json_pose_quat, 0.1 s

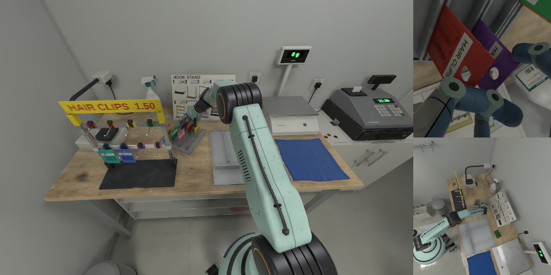R 725 -108 92, 51 32 -80, 67 43 60, 59, tips 0 29 103, 36 21 147, -37 21 146. Base. Camera 40 168 678, 60 -37 -71, -52 -85 0
{"arm": {"position": [0.725, -0.108, 0.092], "rotation": [0.156, 0.458, 0.830, 0.277], "gripper": 0.059, "thumb": [0.000, 0.029, 0.103], "index": [0.036, 0.021, 0.147], "middle": [-0.037, 0.021, 0.146]}, "base": [0.000, 0.000, 0.000]}

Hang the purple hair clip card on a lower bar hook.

{"arm": {"position": [0.725, -0.108, 0.095], "gripper": 0.044, "index": [0.031, 0.020, 0.146], "middle": [-0.032, 0.020, 0.146]}}
